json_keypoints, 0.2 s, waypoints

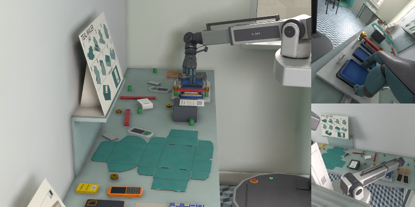R 569 -193 42, 0 0 -100, -9 100 0, 54, tips 14 12 122, 24 81 123, 7 81 123, -8 28 64, -17 31 56. Base. Camera 271 2451 941, 17 -91 -37, -98 -19 0
{"arm": {"points": [569.3, -192.7, 162.2, 572.3, -229.3, 42.2, 565.4, -156.1, 42.2], "thumb": [14.1, 12.1, 122.3], "index": [23.8, 80.5, 123.0], "middle": [7.3, 80.8, 123.0], "ring": [-7.7, 28.4, 64.3], "little": [-17.0, 30.7, 56.3]}, "base": [0.0, 0.0, 0.000]}

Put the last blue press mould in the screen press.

{"arm": {"points": [567.6, -191.9, 156.2, 570.9, -222.1, 36.5, 565.9, -163.5, 36.0], "thumb": [15.4, 30.5, 119.1], "index": [22.8, 70.6, 123.1], "middle": [6.9, 68.8, 120.4], "ring": [-7.9, 28.6, 63.1], "little": [-15.9, 30.9, 56.5]}}
